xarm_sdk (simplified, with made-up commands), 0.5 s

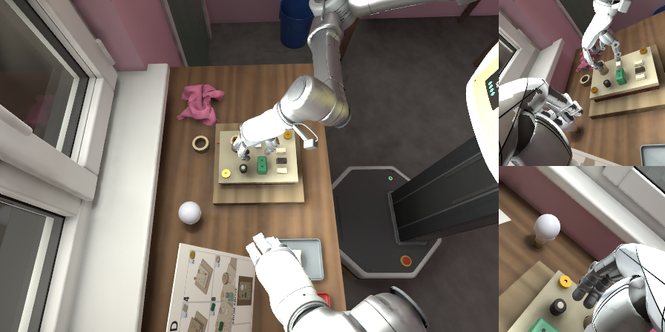R 576 -35 155, 1 1 -100, 99 11 1, 39, tips 14 23 134, 26 78 135, 7 78 135, -11 43 71. L 532 269 286, 0 0 -100, -50 87 0, 104, tips 9 10 133, 25 -112 135, 6 -113 135, -11 -113 131. Base. Camera 578 290 871, 2 -37 -93, -100 0 -3
right.set_servo_cartesian([575.8, -34.6, 154.6, 179.5, -0.6, 96.4])
right.set_gripper_position(318)
right.move_thumb(14.1, 23.2, 133.9)
right.move_index(25.7, 78.4, 135.4)
right.move_middle(7.0, 78.2, 135.2)
right.move_ring(-10.6, 43.3, 71.3)
left.set_servo_cartesian([531.7, 268.8, 285.8, -179.9, 0.1, -150.1])
left.set_gripper_position(850)
left.move_thumb(8.8, 9.9, 133.1)
left.move_index(24.9, -112.4, 134.9)
left.move_middle(6.5, -112.6, 135.3)
left.move_ring(-11.4, -113.3, 131.3)
base.move(0.0, 0.0, 0.0)

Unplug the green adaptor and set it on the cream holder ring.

right.set_servo_cartesian([560.9, -26.7, 148.8, 179.9, 0.3, 90.7])
right.set_gripper_position(320)
right.move_thumb(14.0, 23.5, 133.9)
right.move_index(25.7, 78.1, 135.4)
right.move_middle(6.2, 78.1, 135.7)
right.move_ring(-10.6, 43.3, 71.4)
left.set_servo_cartesian([532.2, 268.5, 285.7, -179.9, 0.2, -150.1])
